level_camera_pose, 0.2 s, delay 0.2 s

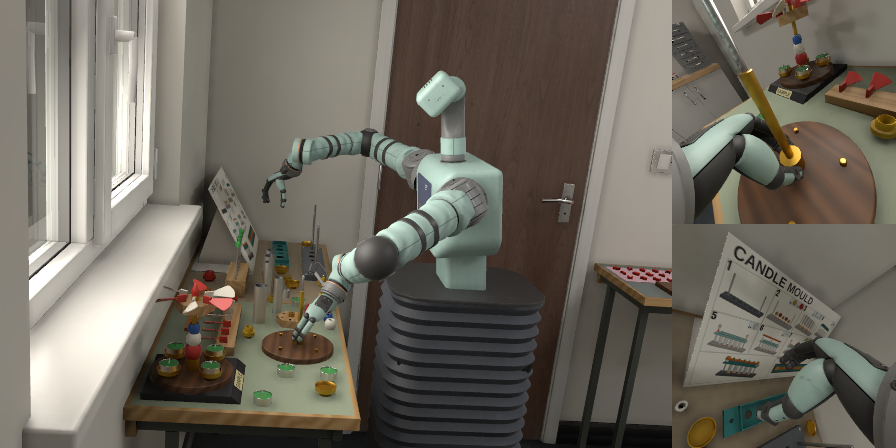R -154 466 2168, 0 100 0, -75 0 66, 60, tips 13 3 105, 20 76 105, 5 76 105. L -28 653 1555, -41 91 9, 23 0 97, 21, tips 13 -20 104, 20 -54 105, 6 -54 105. Base. Camera 689, 2 23 97, 100 -9 0
R462616792500600500425500566060t500500500i500500500m500500500 L493663639459591509523500597021t500500500i500500500m500500500 B500500500

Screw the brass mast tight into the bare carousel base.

L493663639460591512528500596007t500496499i500502499m500502499
